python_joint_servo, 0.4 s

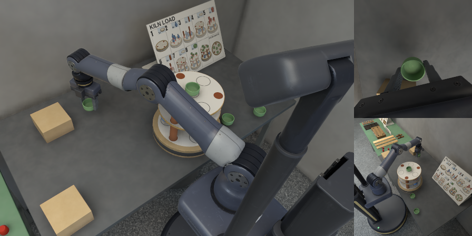R joints -19 71 27 0 82 83, 688 222 73, 0 0 -100, -89 -45 -1, 52. Torso joints 427. Base. Camera -151 501 974, 48 -44 -75, -61 -79 7
arm.servo_j([-0.339, 1.233, 0.466, 0.002, 1.435, 1.444])
arm.gripper.move(0.052)
torso.move(0.427)
base.move(0.000, 0.000, 0.000)

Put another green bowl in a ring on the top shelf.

arm.servo_j([-0.295, 0.954, 0.796, -0.002, 1.391, 1.114])
arm.gripper.move(0.048)
